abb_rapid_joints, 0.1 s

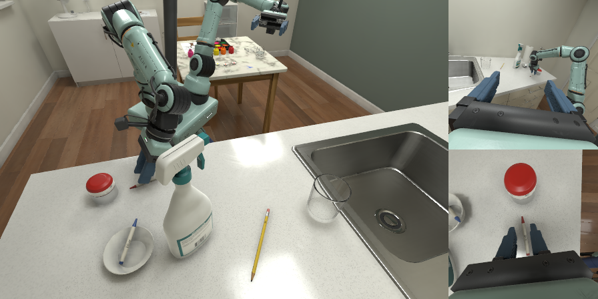R joints -10 -2 -37 102 -49 69 -70, 193 -523 39, -26 -44 -86, -86 51 0, 30. L joints -19 -12 -20 107 64 80 80, 279 92 282, 14 -99 -7, -99 -14 8, 94. Torso joints 244. Camera 579 -776 487, -36 66 -66, 87 48 1
T_ROB_R: MoveAbsJ [-9.5,-1.7,-37.1,101.9,-48.6,69.4,-69.6], vmax, fine, tool0;
T_ROB_R: g_MoveTo 30.0;
T_ROB_L: MoveAbsJ [-18.9,-11.8,-20.4,107.1,64.1,79.7,79.7], vmax, fine, tool0;
T_ROB_L: g_MoveTo 94.0;
Set_torso [244.3];

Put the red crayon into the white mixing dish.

T_ROB_R: MoveAbsJ [-9.5,-1.7,-37.1,102.0,-48.5,69.3,-69.3], vmax, fine, tool0;
